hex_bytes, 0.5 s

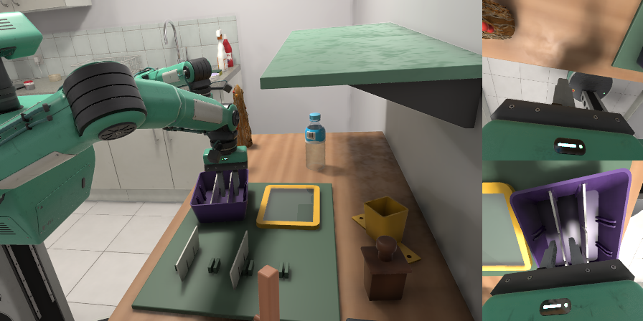R -75 460 836, 0 100 0, -100 0 3, 25. L -157 388 1144, 1 100 -1, -20 -1 -98, 0. Base. Camera 514, -4 41 91, 100 10 0

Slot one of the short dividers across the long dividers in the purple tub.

8228097197FC806800BAA802801800800800800FFF800800800
